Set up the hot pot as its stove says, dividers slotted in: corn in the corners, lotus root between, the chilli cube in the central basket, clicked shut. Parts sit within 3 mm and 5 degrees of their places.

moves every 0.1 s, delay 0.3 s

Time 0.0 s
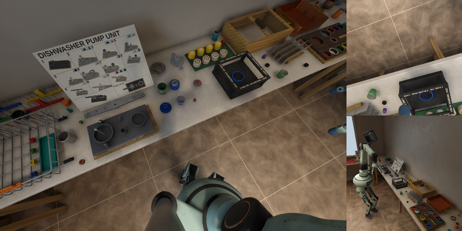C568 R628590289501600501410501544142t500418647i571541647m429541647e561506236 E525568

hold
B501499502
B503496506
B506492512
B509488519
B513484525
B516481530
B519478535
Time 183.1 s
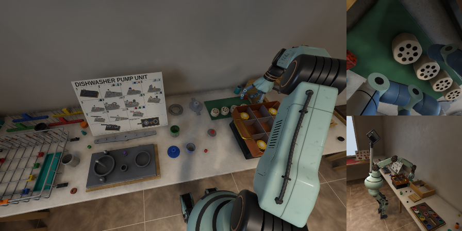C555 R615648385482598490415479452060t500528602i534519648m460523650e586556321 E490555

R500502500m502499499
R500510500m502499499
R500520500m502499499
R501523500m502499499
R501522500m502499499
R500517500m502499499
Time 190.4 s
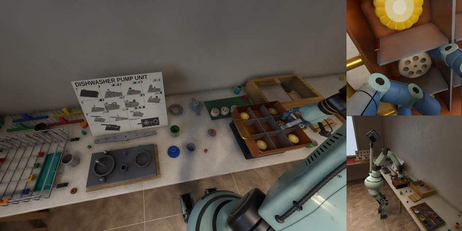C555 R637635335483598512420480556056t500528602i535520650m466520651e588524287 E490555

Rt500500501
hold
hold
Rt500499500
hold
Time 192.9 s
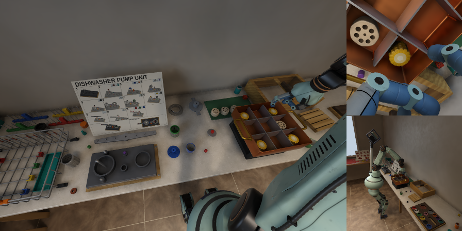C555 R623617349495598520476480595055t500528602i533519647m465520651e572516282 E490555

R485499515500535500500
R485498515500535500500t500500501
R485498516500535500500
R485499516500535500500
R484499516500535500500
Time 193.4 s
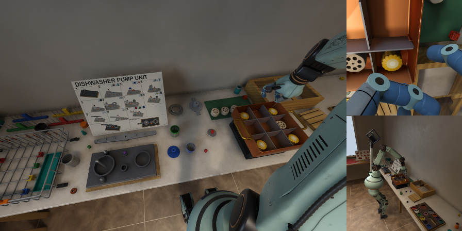C555 R615616357508598519539480590055t500529602i533519647m465520651e566514283 E490555

R484500516500535499500t500500499
R484501516500535499500
R484504518500536500500
R483508519500536500500
R481516520500535500500t500500501
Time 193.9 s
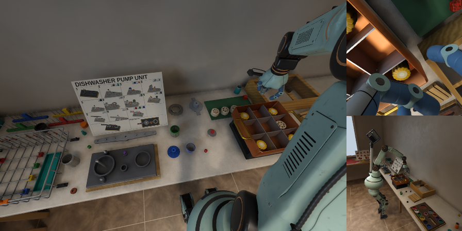C555 R607615366518598510586479547055t500529602i533519647m465520651e562516288 E490555

R480524521501534499500
R480534521501530499500
R482542519500524500500t500500499
R487546514500515500500
R492545508501508500500
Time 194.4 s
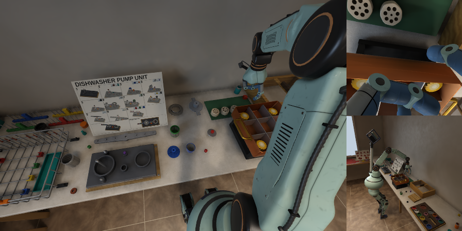C555 R597624377521598497597479485055t500529603i533519647m465520651e562525301 E490555

R496535503t500500501
R499523500
R500512499
hold
Rt500500499
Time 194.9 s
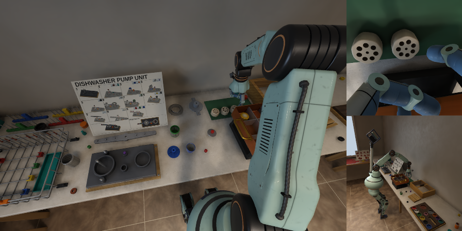C555 R591646382520598493592479466055t500529602i533519647m465520651e562537315 E490555

hold
hold
hold
R500510501t500500501
R500520502499501500500
R500524502
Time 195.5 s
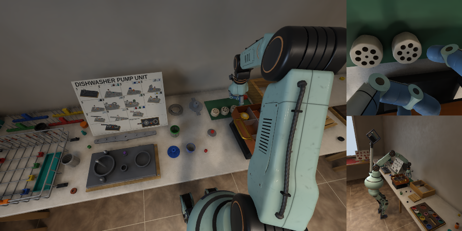C555 R591648382520598493592479466055t500529602i533519647m465520651e562538316 E490555

R500522501t500500499
R500518500
R499512500
R499507500t500500501
R500502500
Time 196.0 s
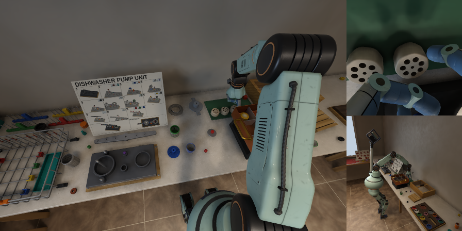C555 R591657382520598492591479466055t500529603i533519647m465520651e563544320 E490555

hold
hold
Rt500500499i496498500m500500499
Ri498499501m506497499
Ri498499501m505497500
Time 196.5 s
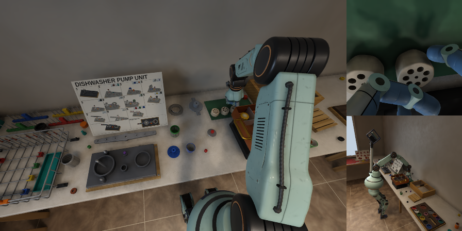C555 R591660382520598492591479466055t500529603i533519647m465520651e563545321 E490555

Ri498498501m504498500
Rm504498500
Ri498499501m505497500
Ri497499501
Rm505498499
Ri497500501
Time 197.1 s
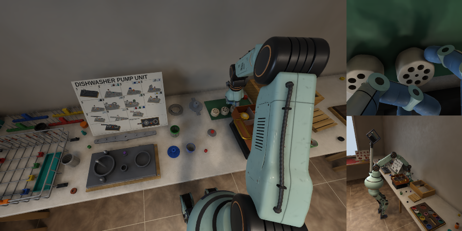C555 R591660382520598492591479466050t500529602i530517648m470517651e563545321 E490555

Ri496500501
Ri496501501
hold
R500499500
R500490500
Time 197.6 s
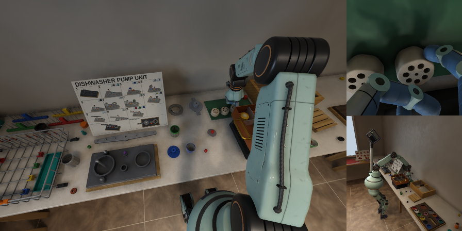C555 R591660382520598492591479466048t500529602i531517650m472515651e563545321 E490555

R500479500
R500467500
R501459499
R502452498
R503449495500501500500
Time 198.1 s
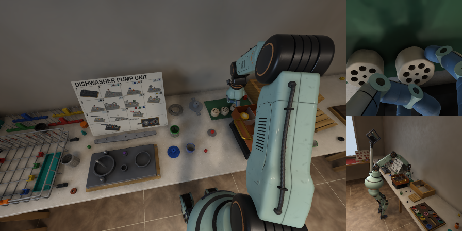C555 R591656382520598492591479466048t500529602i530518651m472515651e563543319 E490555

R506450490500502501500
R509453485500503501500
R515464475499508500500
R521477466499512499500
R523491461499513500500
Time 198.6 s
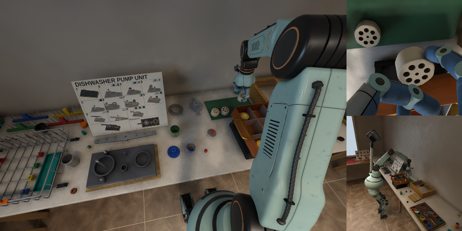C555 R593630380519598493591480464048t500529602i530518651m472515651e562531309 E490555

R522501462499512500500
R518504470499509500500
R512503480500505500500
R506502490
hold
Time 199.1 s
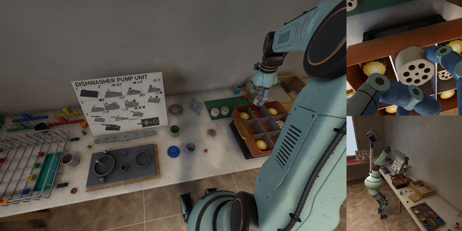C555 R603620362517598489582480447048t500529602i530518651m472515651e563521296 E490555

hold
hold
R499507499i498500500m502500500
R498514498
R499519499t500500501
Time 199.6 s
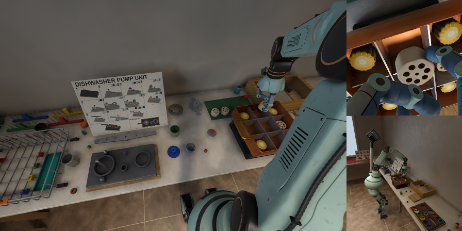C555 R606621356516598488580480444048t500529602i530519651m472515651e564520293 E490555

R499521500
R499521500t500499500
R500518500t500499501
R500514500
R500509500
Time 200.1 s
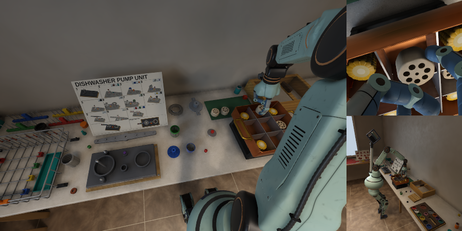C555 R606628356517598488580479444049t500529603i531519651m472515651e565522296 E490555

R500504500
hold
hold
hold
R500500500t500500499i502501500m498501500
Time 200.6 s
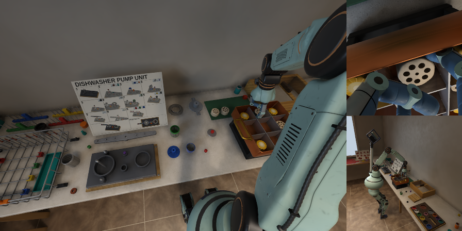C555 R606635356517598488580480444048t500528604i531519651m472515651e566524299 E490555

hold
hold
Ri502501500m498501500
Rm498501500
Ri502502500m498501500
Rt500500499m498501500
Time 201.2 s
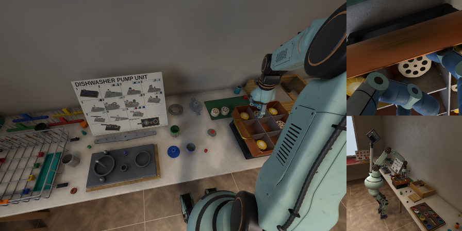C555 R606635356517598488580480444050t500528603i532519651m470516651e566524299 E490555

Rm498501500
Rm498501500
Rm498501500
Ri502501500m498501500
Rm498501500
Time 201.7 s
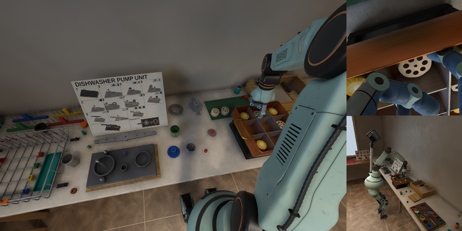C555 R606635356517598488580480444052t500528602i532520651m468517651e566524299 E490555

Rt500501500i501500500m500501500
Rt500500499m500502500
hold
hold
Rm499501500
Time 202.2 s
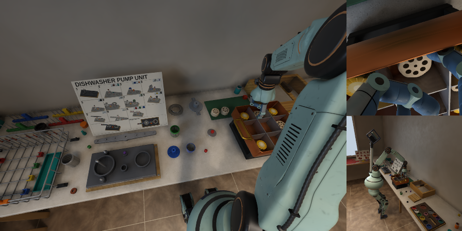C555 R606635356517598488580480444053t500528602i532520651m467518651e566524299 E490555

Rt500501501m499500500
Rt500501500
hold
Rt500499500
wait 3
R500499500t500501501
R500492500
R500482500m500501500
R498472502
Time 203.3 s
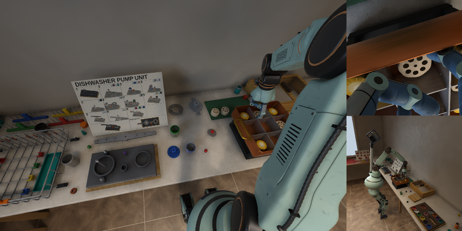C555 R606635356517598488580479444053t500528601i532519651m467518651e566524299 E490555

R494467505t500500499
R482472514500497500500
R470483523499493500500t500500501
R463494529499490499500t500500501
R461502530500489500500
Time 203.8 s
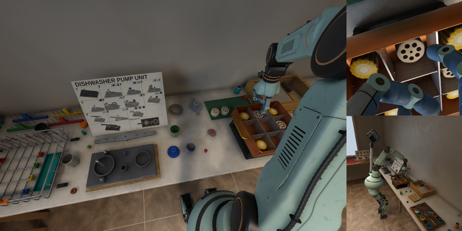C555 R605624357517598488580480444054t500529602i533520651m467519651e564521295 E490555

R463511528500489500500
R467520525500491500500t500500499
R473532521501494500500
R480540515501496500500
R488543509t500500501
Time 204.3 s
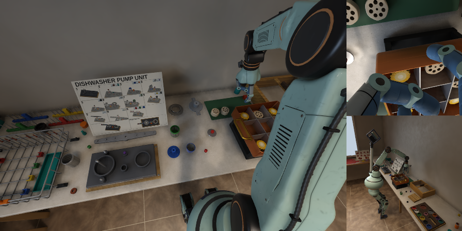C555 R586621372519598490588478459054t500529603i533520651m467519651e557524301 E490555

R493541505500499501500
R497532502
R499522500
R500511500501499500500t500500499
hold
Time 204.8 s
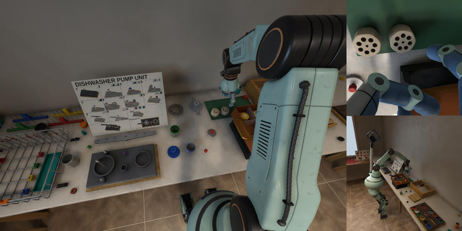C555 R576642379520598492591478465054t500529602i533520651m467519651e555534312 E490555

hold
hold
Rt500500501
R500502500
R500510499
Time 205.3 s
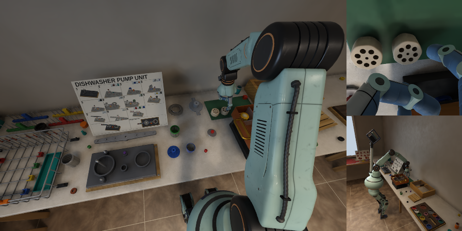C555 R576648380520598493592479466054t500529602i533520651m467519651e555536314 E490555

R500519499t500500499
R500523500
R500522500
R500517500t500500501
R500513500
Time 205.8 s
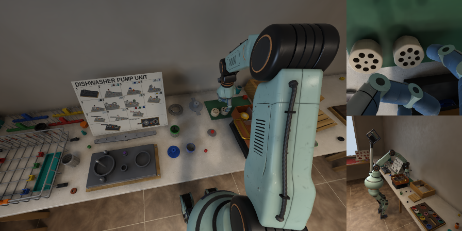C555 R576652379520598493592479466054t500529602i533520651m467519651e555538316 E490555

R500507500
hold
Rt500500499
hold
Ri499499499m501500499
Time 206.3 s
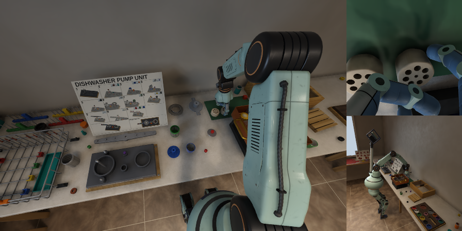C555 R576661379520598492592479466054t500529603i533520651m467519651e555542319 E490555

Ri495497500m505497500
Rt500500501i496497500m504497500
Ri496497500
Ri496497500m504497500
Rt500500499i495497499m505498499
hold
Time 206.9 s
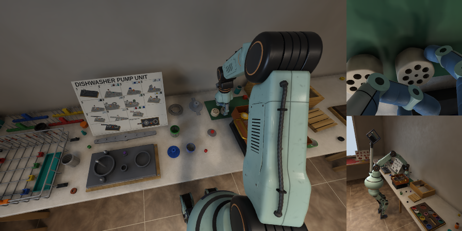C555 R576661379520598493592479466050t500529602i530518651m470517651e555542319 E490555

Ri496499499
Rt500500501
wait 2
R500490500
R500480500
R500469500
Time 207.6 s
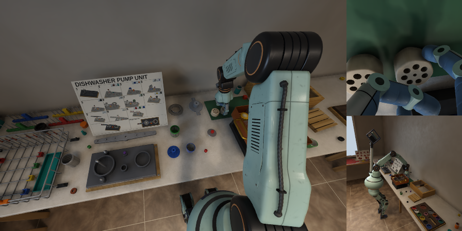C555 R576661379520598493592479466047t500529603i529516651m471516651e555542319 E490555

R500461500
R501455498500501501500
R502452495
R504452490500501500500
R505453484500502500500
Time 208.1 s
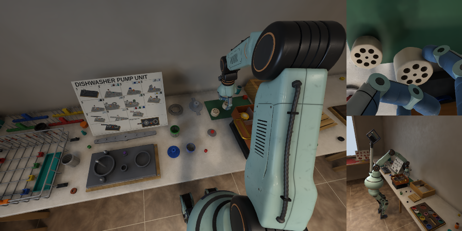C555 R576645379520598493592479466047t500529603i529515651m471516651e555536314 E490555

R508458476499503500500
R510466469499505500500
R513480462499507500500
R515492456499508499500
R516502454499509499500
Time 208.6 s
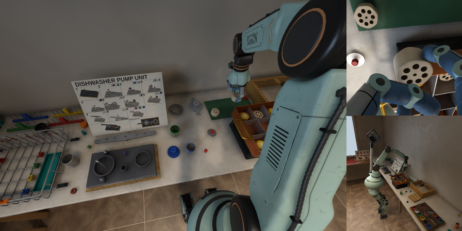C555 R579621370519598492590480462047t500529603i529515651m471516651e555523299 E490555

R516506454500509500500
R515506456500508500500
R513505460499507500500
R510504469499505500500
R506503480
